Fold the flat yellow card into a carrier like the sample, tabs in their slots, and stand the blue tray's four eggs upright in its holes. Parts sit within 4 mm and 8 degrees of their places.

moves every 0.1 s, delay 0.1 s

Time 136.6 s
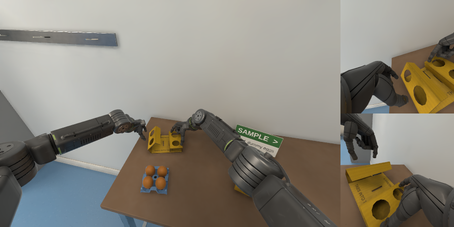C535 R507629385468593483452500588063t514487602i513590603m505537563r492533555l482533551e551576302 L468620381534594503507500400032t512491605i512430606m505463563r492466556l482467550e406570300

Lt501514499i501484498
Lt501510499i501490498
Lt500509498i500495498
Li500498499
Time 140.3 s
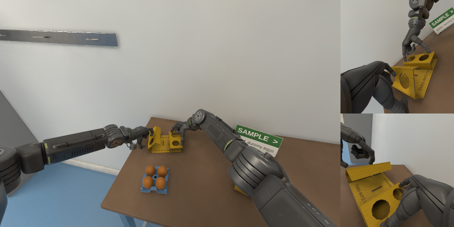C535 R507629385468593483452499588063t514487601i513589603m505537563r492533555l482533551e551576302 L473626375531593519451532419038t513495596i513426597m505463563r492466556l482467550e401569296

L507508505507510495500
Rt497508502 L507508503503506498500
L509508501497502502500
Rt497509502 L509507500492498506500
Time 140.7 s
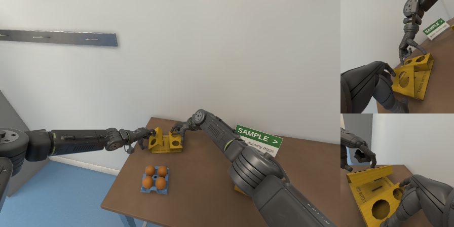C535 R507629385468593483452499588063t514487601i513589603m505537563r492533555l482533551e551576302 L475628376538590522445541428038t513495596i513426597m505463563r492466556l482467550e406559302

L510506500489497508500
L510505499489497508500
L508504500491497507500
Rt496510502 L505503501494498505500
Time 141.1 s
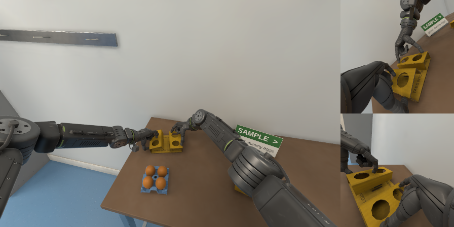C535 R507629385468593483452499588063t514487602i513589604m505537563r492533555l482533551e551576302 L478630376533593515444532424038t513495596i513426597m505463563r492466556l482467550e412554306

hold
L501501501t500501500i499500500
hold
hold
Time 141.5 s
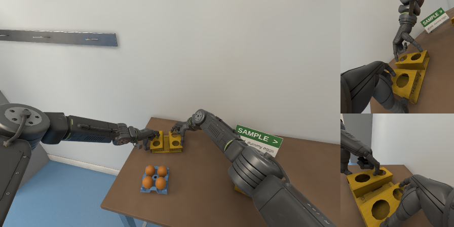C535 R507629385468593483452499588063t514487602i513589604m505537563r492533555l482533551e551576302 L479631376528596509444524421038t513495596i513426597m505463563r492466556l482467550e417549308

hold
hold
L500502501
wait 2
Li501500500
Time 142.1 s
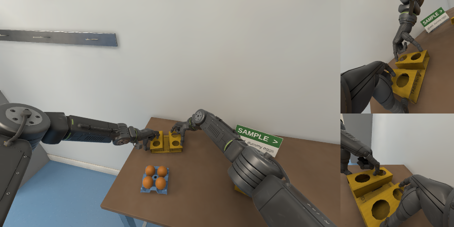C535 R507629385468593483452499588063t514487602i513589604m505537563r492533555l482533551e551576302 L479631376528596509444524421039t512496596i512426597m505463563r492466556l482467550e417549308

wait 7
Rt495510502
hold
hold
hold
hold
hold
Rt495511502 Li499501500
hold
Rt495510502
hold
hold
hold
hold
Rt495509502 Li501500500
Rt495509501
hold
hold
Rt495508501
hold
hold
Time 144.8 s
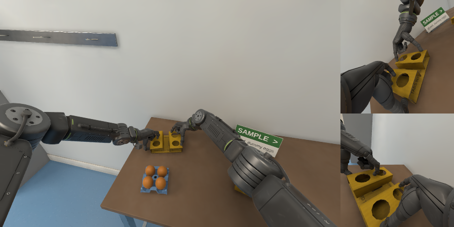C535 R507629385468593483452499588063t514487602i513589604m505537563r492533555l482533551e551576302 L479631376528596509444524420039t513496596i513426597m505463563r492466556l482467550e417549308

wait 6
Rt495509502
Li499500500
hold
hold
hold
Rt495508501
hold
Ri498486503
Li501500500
Rt495507501
hold
hold
hold
hold
hold
Li500500501
hold
hold
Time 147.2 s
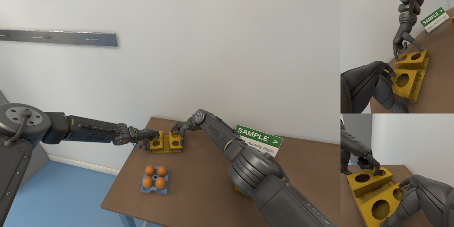C535 R507629385468593483452499588063t514487602i513589604m505537563r492533555l482533551e551576302 L479631376528596509444524421039t513496596i513426597m505463563r492466556l482467550e417549308

hold
hold
hold
Li500500499
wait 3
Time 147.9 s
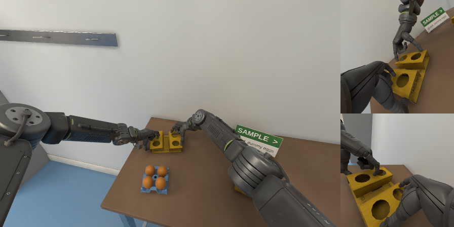C535 R507629385468593483452499588063t514487602i513589604m505537563r492533555l482533551e551576302 L479631376528596509444524421039t513496596i513426597m505463563r492466556l482467550e417549308

Li499500500
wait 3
Rt496507501
Li500500501
hold
hold
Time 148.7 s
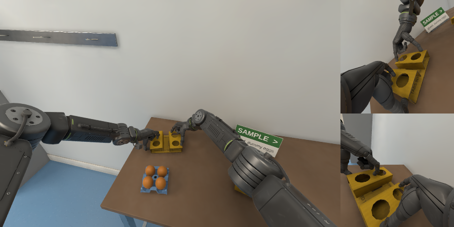C535 R507629385468593483452499588063t514487602i513589604m505537563r492533555l482533551e551576302 L479631376528596509444524421039t512496596i512426597m505463563r492466556l482467550e417549308

Li501500500
hold
hold
hold
hold
Rt495507501
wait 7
Rt495508501
Li499500499
hold
hold
